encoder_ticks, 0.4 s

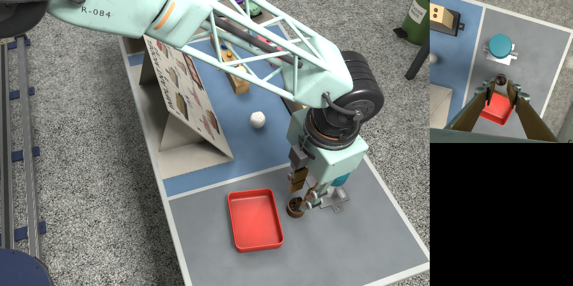R joints 11 59 67 0 54 162, 1000 -186 94, 0 0 -100, 12 -99 0, 36. Torso joints 207. Camera 689 -492 858, 18 53 -83, 95 -31 1
2171,2719,2811,2047,2660,3893,36,207

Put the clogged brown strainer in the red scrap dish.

2171,2730,2818,2047,2642,3894,36,207
